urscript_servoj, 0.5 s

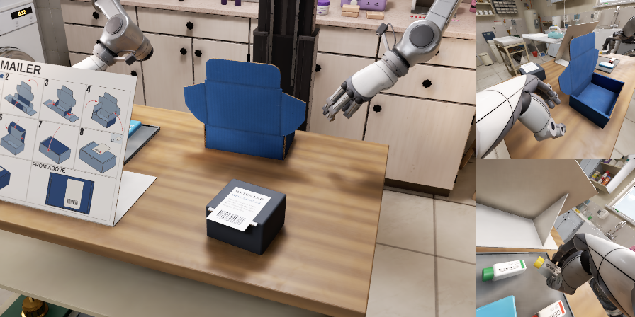R joints 41 52 -68 93 13 -79 109, 689 -375 874, 13 -11 -98, 71 -68 17, 21, tips 15 32 134, 25 70 135, 6 69 135, -11 47 60. L joints 79 68 -127 95 31 20 88, 604 273 937, -25 -43 -87, -87 50 1, 42, tips 14 -22 134, 25 -80 135, 7 -79 135, -10 -44 72. Torso joints 824. Base. Camera 1654 341 1410, -82 -24 -51, -29 96 1
servoj([0.7162, 0.8991, -1.1918, 1.6182, 0.2340, -1.3713, 1.8947]) # right
rq_move(202) # right
set_thumb([0.015, 0.032, 0.134]) # right
set_index([0.025, 0.070, 0.135]) # right
set_middle([0.006, 0.069, 0.135]) # right
set_ring([-0.011, 0.047, 0.060]) # right
servoj([1.3822, 1.1880, -2.2154, 1.6610, 0.5350, 0.3522, 1.5319]) # left
rq_move(152) # left
set_thumb([0.014, -0.022, 0.134]) # left
set_index([0.025, -0.080, 0.135]) # left
set_middle([0.007, -0.079, 0.135]) # left
set_ring([-0.010, -0.044, 0.072]) # left
set_torso([0.824])
set_base([0.000, 0.000, 0.0000])

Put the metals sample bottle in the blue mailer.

servoj([0.6939, 1.0356, -1.2951, 1.8582, 0.0975, -1.0035, 1.6421]) # right
rq_move(239) # right
set_thumb([0.016, 0.048, 0.129]) # right
set_index([0.025, 0.060, 0.132]) # right
set_middle([0.007, 0.062, 0.132]) # right
set_ring([-0.011, 0.046, 0.060]) # right
servoj([1.3837, 1.1885, -2.2163, 1.6616, 0.5347, 0.3526, 1.5329]) # left
rq_move(153) # left
set_base([0.000, 0.000, 0.0001])
